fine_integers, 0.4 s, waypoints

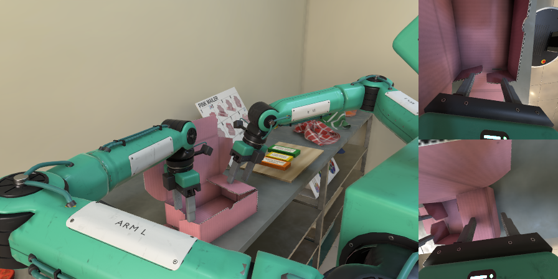R 583 -113 92, 24 25 -94, 4 -97 -25, 58. L 566 106 81, -2 0 -100, -99 14 2, 62. Base. Camera 19 463 501, 73 -60 -33, -65 -76 -4
58349,-11259,9159,-28637,-69,-3597,5810,56603,10590,8140,20546,-23546,-259,6175,0,0,0

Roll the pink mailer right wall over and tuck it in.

58565,-9804,7518,-28930,-27,-5634,4710,56373,10566,6768,20666,-23447,-212,6407,15,-7,2
